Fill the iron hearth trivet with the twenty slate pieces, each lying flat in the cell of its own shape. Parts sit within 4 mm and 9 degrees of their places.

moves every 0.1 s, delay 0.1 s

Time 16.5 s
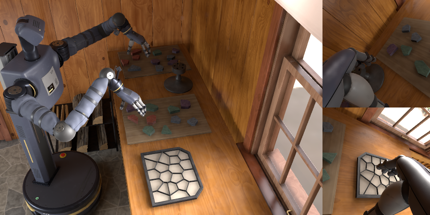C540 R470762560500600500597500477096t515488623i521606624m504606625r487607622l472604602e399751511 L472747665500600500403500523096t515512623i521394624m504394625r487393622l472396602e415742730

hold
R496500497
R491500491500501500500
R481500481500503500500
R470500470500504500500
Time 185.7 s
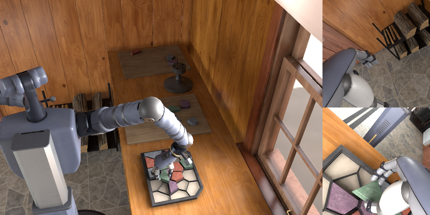C540 R507813493500600500403500474037t515519625i524570626m506571625r490543556l478542551e495697486 L343798587500600500532500405085t515503625i524403625m506403626r490460566l479461559e271739561

R500502483e502496511
R500501492e502498507
Re501499503
hold
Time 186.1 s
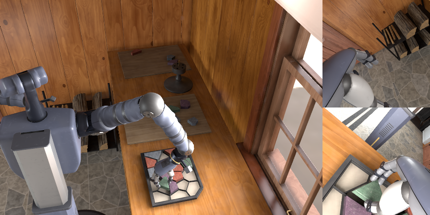C540 R507813488500600500403500475037t515519625i524570626m506571625r490543556l478542551e496696489 L343798587500600500532500405085t515503625i524403625m506403626r490460566l479461559e271739561

hold
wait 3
R499500501
hold
hold
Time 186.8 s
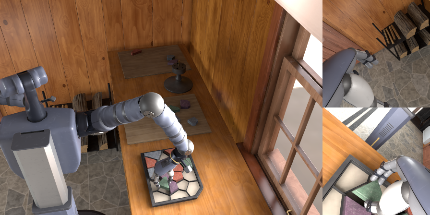C540 R507813489500600499403500475037t515519625i524570626m506571625r490543556l478542551e496696489 L343798587500600500532500405085t515503625i524403625m506403626r490460566l479461559e271739561

hold
R501503499500499501500
R502508498500499502500
R502509498500499502500
R501508499
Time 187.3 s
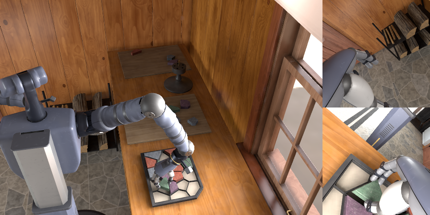C540 R507815488499600499403499474037t515519625i524570626m506571625r490543556l478542551e497698489 L343798587500600500532500405085t515503625i524403625m506403626r490460566l479461559e271739561

Rt500514497i499493498
hold
R499499500
hold
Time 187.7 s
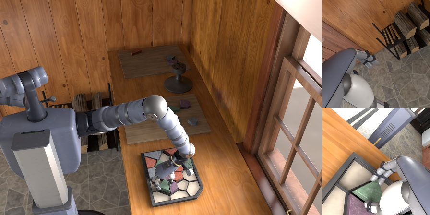C540 R507817488498600499403498474037t515519624i524570625m506571625r490543556l478542551e499700490 L343798587500600500532500405085t515503625i524403625m506403626r490460566l479461559e271739561

R500500500t501510499i499495499m500495499
R500501500t500503500i500498500m500498500
Rt500499500i500501500m500501500
Rt500498500i500502500m500502500
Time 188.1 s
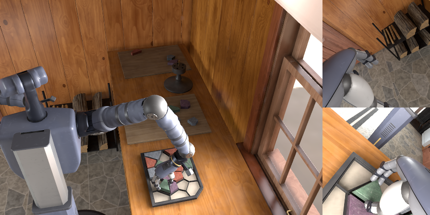C540 R507818488498600499403498474038t514518625i524571625m506571626r490543556l478542551e499700490 L343798587500600500532500405085t515503625i524403625m506403626r490460566l479461559e271739561

R500498500t500497500i500503500m500503500
R500497500t500496500i500507500m500506500r500499501l500500501
R500496500t500488500i500514500m500514500r500497503l500499503
R500494500t501491500i500513500m500513500r500498506l501497504
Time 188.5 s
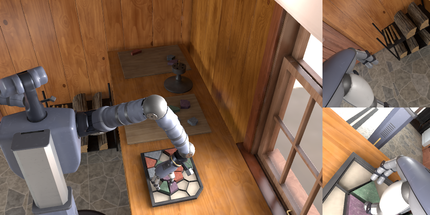C540 R507817488498600499403498474048t514514625i524577625m506577626r490542557l478541551e498699490 L343798587500600500532500405085t515503625i524403625m506403626r490460566l479461559e271739561

R499491501r500499506l500499504e497492507
R499488508500503500500i499503500r500500503l500500502e497490513
R498488518500508500500r500500502l500500502e497491511
R496491533500514500500r500500502
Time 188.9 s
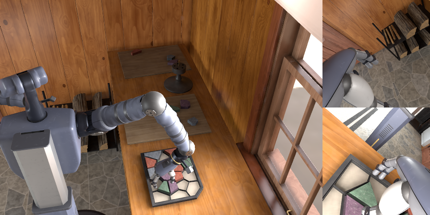C540 R507813491498600499403498477067t515506625i524588625m506588626r490541562l478540556e497695493 L343798587500600500532500405085t515503625i524403625m506403626r490460566l479461559e271739561

R494495547500520500500l501500502
R492497557500524500500r500500502
R492498561501525500500r500500502l501500502
R492498562501526500500
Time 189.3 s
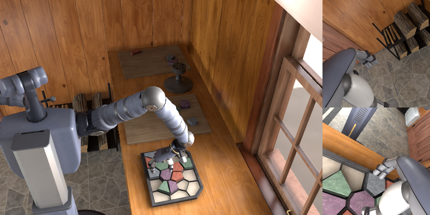C540 R505810509498600499400498503067t515506625i523588625m506588626r490540565l479540558e497694497 L343798587500600500532500405085t515503625i524403625m506403626r490460566l479461559e271739561

R492498562501526500500e503502505
R492499562501526499500l500500501e504503506
R492499563501527499500e504503509
R492499563500527500500e505504511
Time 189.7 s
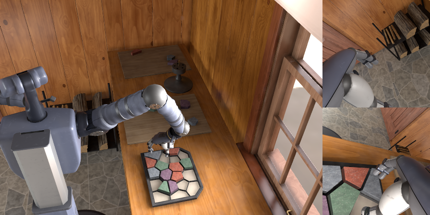C540 R501810539499600500411499545067t515506625i523588625m506588626r490540566l479539559e499695502 L343798587500600500532500405085t515503625i524403625m506403626r490460566l479461559e271739561

R492500563500526500500
R493501562501526499500
R493501562501526499500
R492500563501527499500
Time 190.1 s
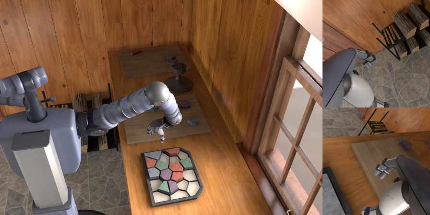C540 R498810566499600500435499576067t515506625i523588625m506588626r490540566l479539560e502697510 L343798587500600500532500405085t515503625i524403625m506403626r490460566l479461559e271739561

R492501563501527499500
R492501563501526500500
R493502563501526500500
R493502563501527499500
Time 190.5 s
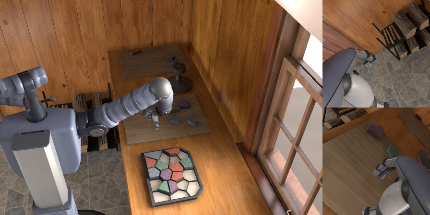C540 R494810593499600500469500595067t515506625i523588625m506588626r490540566l479539560e504700525 L343798587500600500532500405085t515503625i524403625m506403626r490460566l479461559e271739561

R493502563500527499500
R494502563500526499500
R494503562501525499500
R494503554501523499500
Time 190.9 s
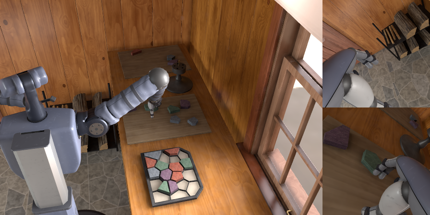C540 R491812620500600499507501600067t515506625i523588625m506588626r490540566l479539560e499703548 L343798587500600500532500405085t515503625i524403625m506403626r490460566l479461559e271739561

R495503544501519500500e480507541
R497502530501513500500
R498502518501507499500
R499501508501503499500
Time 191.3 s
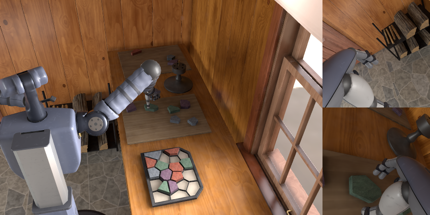C540 R489813637500600499532501595067t515506625i523588625m506588626r490540566l479539560e491705562 L343798587500600500532500405085t515503625i524403625m506403626r490460566l479461559e271739561

R500500502
hold
hold
R499506500500501500500t500504500i500496500m500496500
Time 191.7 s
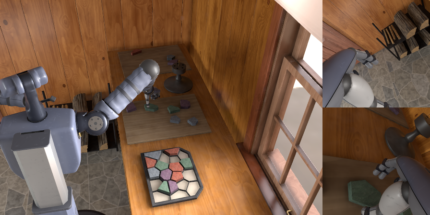C540 R489813638500600500533500594067t515506625i523588625m506588626r490540566l479539560e491706562 L343798587500600500532500405085t515503625i524403625m506403626r490460566l479461559e271739561

R500513500i500495500m500495500
R501516500500501500500t500504500m500495500
R501515500t500504500i500495500m500495500
R500512500t500504500i500495500m500495500
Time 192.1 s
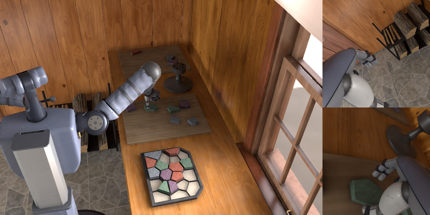C540 R489818638500600500534500594059t515509625i523583625m506583626r490540566l479539560e494710563 L343798587500600500532500405085t515503625i524403625m506403626r490460566l479461559e271739561

R500508500t500504500i500495500m500495500
R499503500t499504500i500495500m500495500
R500501499t499504500i500495500m500494500
Rt500499500i501500500m500494500
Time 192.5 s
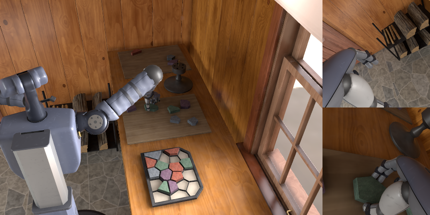C540 R489822638500600500534500594048t515514625i523577626m506576626r490540566l479539560e495714563 L343798587500600500532500405085t515503625i524403625m506403626r490460566l479461559e271739561

Rt500502500i500499500m500499500
Rt501508499i500497499m500498499r500500498l500500499
Rt501514498i499494499m500496498r500500497l500500497
R500499500t501514498i499494499m500494498r500500497l501500497
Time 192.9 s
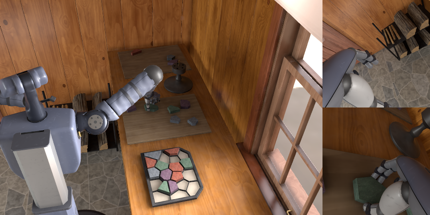C540 R489822638500600500534500594046t515515624i524576625m506575625r490540564l478539558e495714563 L343798587500600500532500405085t515503625i524403625m506403626r490460566l479461559e271739561

R500490500t501514498i499492499m500493498r500500497
R500481499r500500497l501501498
R501477493500502500500r500500497l501500498e494478492
R505477483500506500500t500514498r500500497l500500498e499478484
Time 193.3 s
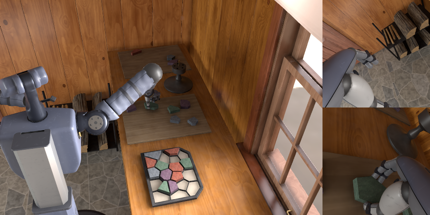C540 R489816637500600500535500594045t515515624i523576625m506574625r490540561l479540555e494708561 L343798587500600500532500405085t515503625i524403625m506403626r490460566l479461559e271739561

R512484466500511500500e510485471
R518492452500515500500r500501497l500500498e518492462
R521497443500518500500e517493459
R522497440500520500500e510489461
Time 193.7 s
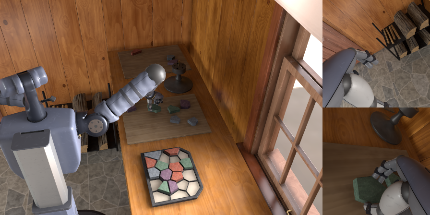C540 R496811618500600501554499584045t515515624i523576625m506574625r490541558l479540553e500703546 L343798587500600500532500405085t515503625i524403625m506403626r490460566l479461559e271739561

R522497438499520500500r499501499l500501499e503485465
R522497438499520500500e499482468
R523498438499520500500e496483470
R524499438499520499500r500501499l500501499e494484472
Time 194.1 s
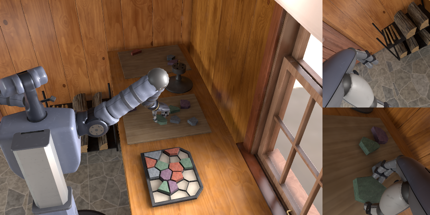C540 R506810592499600501577500564045t515515624i523576625m506574625r490542557l478541552e501697530 L343798587500600500532500405085t515503625i524403625m506403626r490460566l479461559e271739561

R524499437499521499500e493485473
R523498437499521500500e492485474
R523498438499520500500e491487475
R523499438499520499500e491489476
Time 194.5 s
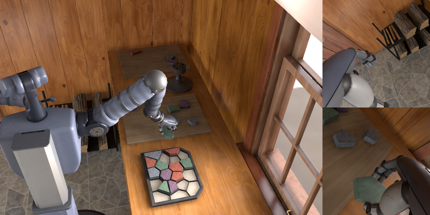C540 R515810565499600501593500538045t515515624i523576625m506574625r490542556l478542551e498691518 L343798587500600500532500405085t515503625i524403625m506403626r490460566l479461559e271739561

R523500438499520499500e492491476
R523500438499520500500e492492477
R524500438499520500500e492494478
R523500438500520500500e492497480
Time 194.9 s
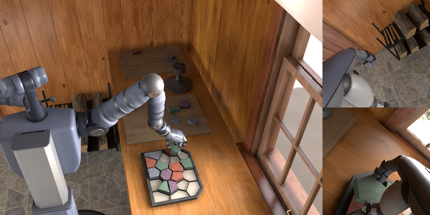C540 R525811538500600500600500509045t515515624i523576625m506574625r490542556l478542551e495688507 L343798587500600500532500405085t515503625i524403625m506403626r490460566l479461559e271739561

R522501439500520500500
R523501439499520500500
R523502439499520500500
R522502440499519499500e499503489
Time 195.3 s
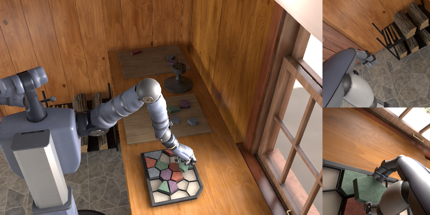C540 R535812511499600501598501478045t515515624i523576625m506574625r490542556l478542551e493688498 L343798587500600500532500405085t515503625i524403625m506403626r490460566l479461559e271739561

R519502448499517499500
R515502458499514500500
R510502472499509500500
R506502483499506500500
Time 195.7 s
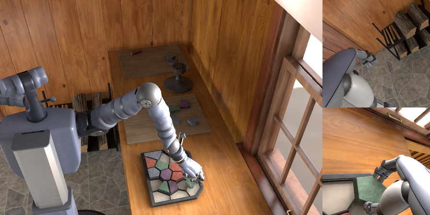C540 R542813492500600500591500459045t515515624i523576625m506574625r490542556l478542551e493690495 L343798587500600500532500405085t515503625i524403625m506403626r490460566l479461559e271739561

R503501492
hold
hold
R500505501
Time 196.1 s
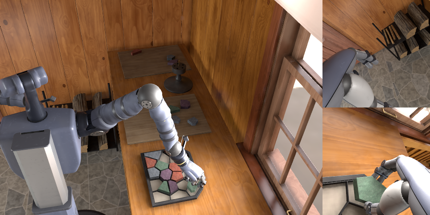C540 R543814490500600500590500456045t515515624i523576625m506574625r490542556l478542551e494691495 L343798587500600500532500405085t515503625i524403625m506403626r490460566l479461559e271739561

R500511502500501500500
R500513502
R500512500
R500509500
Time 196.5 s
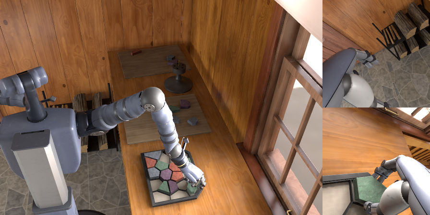C540 R543819491500600500590500455045t515515624i523576625m506574625r490542556l478542551e497695494 L343798587500600500532500405085t515503625i524403625m506403626r490460566l479461559e271739561

R499505500
hold
hold
hold
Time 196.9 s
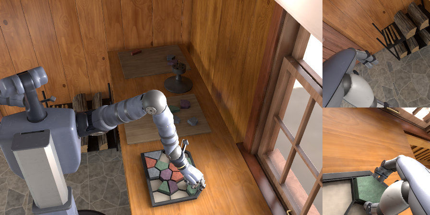C540 R543820490500600500590500456045t515515624i523576625m506574625r490542556l478542551e498697494 L343798587500600500532500405085t515503625i524403625m506403626r490460566l479461559e271739561

R500501500t501507499i500496499m500496499
Rt500501500i500499500m500499500
Rt500499500i500502500m500502500
R500498500t500498500i500503500m500503500
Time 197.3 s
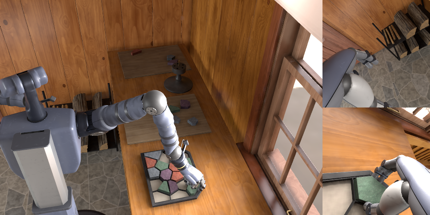C540 R543821490500600500590500456048t515514624i524577625m506575626r490542556l478542551e498697493 L343798587500600500532500405085t515503625i524403625m506403626r490460566l479461559e271739561

R500497500t500497500i500504500m500504500
R500495500t500493500i500507500m500510500r500499502l500499501
R499490500t500487500i500513500m500515500r500497503l500499503
R499485501t500490500r500499506
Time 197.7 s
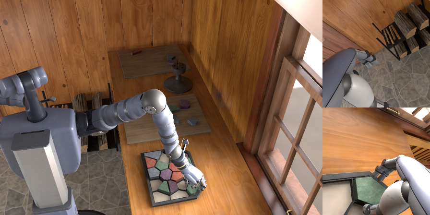C540 R543818491500600500590500455066t514506625i524586625m506586626r490541558l478541552e497695494 L343798587500600500532500405085t515503625i524403625m506403626r490460566l479461559e271739561

R499482507501496500500r500499504l501499506
R497481515501489500500i500502500r500500503e487484501
R495486529500479500500t501500500r500500502
R494493542500470500500r500500502l500500502
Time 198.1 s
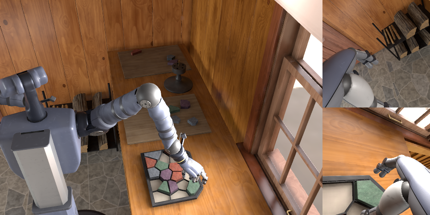C540 R542811498500600500596500471077t515500624i524593625m506592625r490540563l479540558e492689494 L343798587500600500532500405085t515503625i524403625m506403626r490460566l479461559e271739561

R493497550500464500500r500500502
R493498552500462500500r500500502
R492498554501461500500r500500502
R492498555501461500500
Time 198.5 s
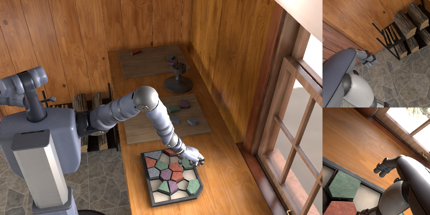C540 R538810520500600500596500527077t515501624i524593625m506592625r490540565l478540559e491690488 L343798587500600500532500405085t515503625i524403625m506403626r490460566l479461559e271739561

R492499554501461500500
R492500554501460500500
R492500554501460500500
R492500555500461500500
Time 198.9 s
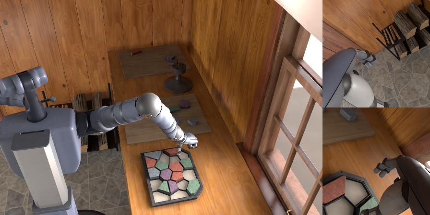C540 R535810544500600500564500577077t515501624i524593625m506592625r490540566l478540559e495697486 L343798587500600500532500405085t515503625i524403625m506403626r490460566l479461559e271739561

R492501555500461500500
R492501555501461500500e522532507
R492501554501461500500e524537510
R492502553501462500500e525539519
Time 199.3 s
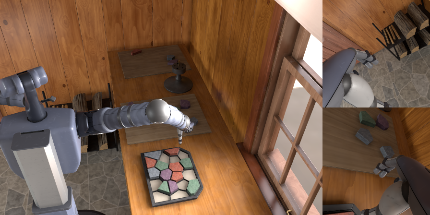C540 R531810568500600500510500599077t515501624i524593625m506592625r490540566l478540559e504709491 L343798587500600500532500405085t515503625i524403625m506403626r490460566l479461559e271739561

R492502554500462500500e525540530
R492503555500461500500e522540540
R491503555500461500500e519541550
R491504552500462501500
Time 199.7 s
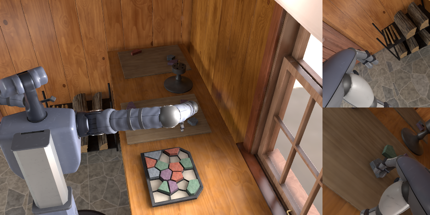C540 R528811592501600500453500588077t515501624i524593625m506592625r490540566l478540559e514727508 L343798587500600500532500405085t515503625i524403625m506403626r490460566l479461559e271739561

R493503545500467501500
R494503537500474500500
R496503525500482499500
R497503514500489500500
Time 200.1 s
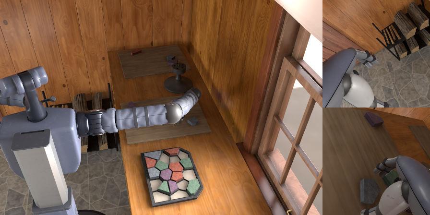C540 R526813608500600500421500562077t515501624i524593625m506592625r490540566l478540559e515740529 L343798587500600500532500405085t515503625i524403625m506403626r490460566l479461559e271739561

R499501506500495500500
hold
hold
hold
hold
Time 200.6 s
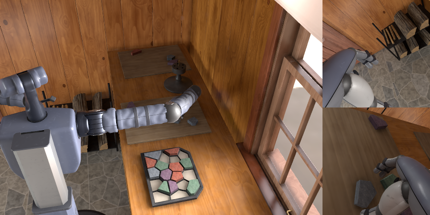C540 R525813610500600500419500558077t515501624i524593625m506592625r490540566l478540559e515742531 L343798587500600500532500405085t515503625i524403625m506403626r490460566l479461559e271739561

R499507499t500504500i500496500m500496500
R499514499t500505500i500495500m500495500
R499516499t500505500i500495500m500495500
R500515500t500505500i500495500m500495500
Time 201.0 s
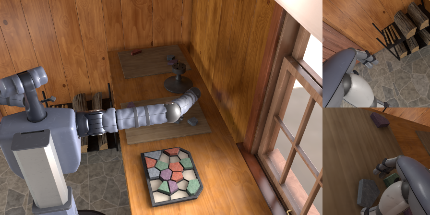C540 R525818609500600500419500558068t516505624i524588625m506588625r490540566l478540559e515743532 L343798587500600500532500405085t515503625i524403625m506403626r490460566l479461559e271739561

R500512500t499505500i500495500m500495500
R500508500t499504500i500495500m500495500
R500504500t500504500i500495500m500495500
Rt500504500i500495500m500495500
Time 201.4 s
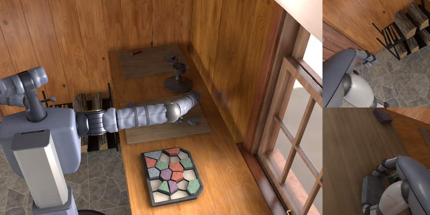C540 R525822610500600500419500558057t515510624i524582625m506582626r490540566l478540559e515744534 L343798587500600500532500405085t515503625i524403625m506403626r490460566l479461559e271739561

Rt500504500i500495500m500495500
Rt500499500i500495500m500500499
Rt500504500i500499500m500498499
Rt501511499i500498500m500496499r500500497l501500498
Rt501515498i499496499m500494499
Rt501514499i499495499m500494499r500500497l501500497
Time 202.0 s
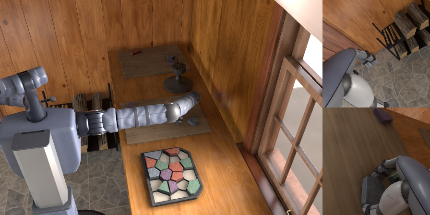C540 R525822610500600500419500558053t515512624i524579626m506580625r490540564l479540558e515744534 L343798587500600500532500405085t515503625i524403625m506403626r490460566l479461559e271739561

R499498500t501514499i499492499m500492499r500500497
R499490500t500513499r500500497l500500498
R500481498r500500497l500500498
R500477491501497500500r500500497l500501498
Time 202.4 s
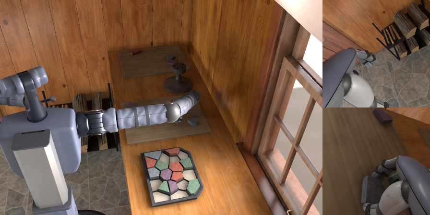C540 R525819610500600500419500558052t515512624i524578625m506579625r490540561l479540555e515743532 L343798587500600500532500405085t515503625i524403625m506403626r490460566l479461559e271739561

R500477481500493500500
R502484465500487500500r500501498l500501498
R503492449500481500500
R503496439500478501500e501484470
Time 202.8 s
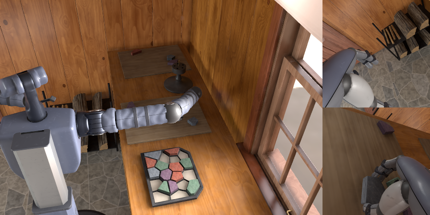C540 R526811598501600500411500546052t515512624i524578625m506579625r490540558l478541553e516736523 L343798587500600500532500405085t515503625i524403625m506403626r490460566l479461559e271739561

R503497435500476501500r500501499l500501498e499485469
R503498434499475500500e497483470
R503498434499475500500e496483472
R503498434499475500500r499501499e494483471
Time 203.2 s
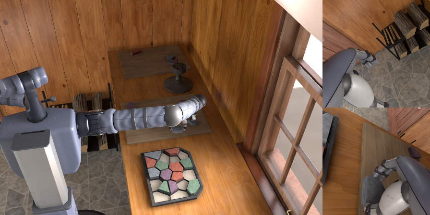C540 R527810570501600501401501512052t515512624i524578625m506579625r490541557l478542551e515729509 L343798587500600500532500405085t515503625i524403625m506403626r490460566l479461559e271739561

R503500433499475500500e493484472
R504501433499475501500e492485474
R504501434499475501500e490485474
R503501434499475500500e489484474
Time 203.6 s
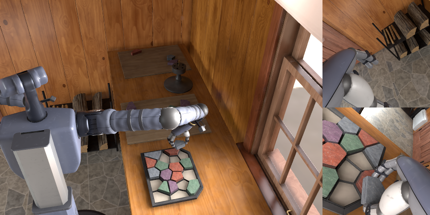C540 R528810542500600501403500475052t515512624i524578625m506579625r490542556l478542551e511722497 L343798587500600500532500405085t515503625i524403625m506403626r490460566l479461559e271739561

R503502434499475500500e487484473
R503503434500475500500e486485474
R503504435500476500500e485486475
R503503443499479500500e486488479
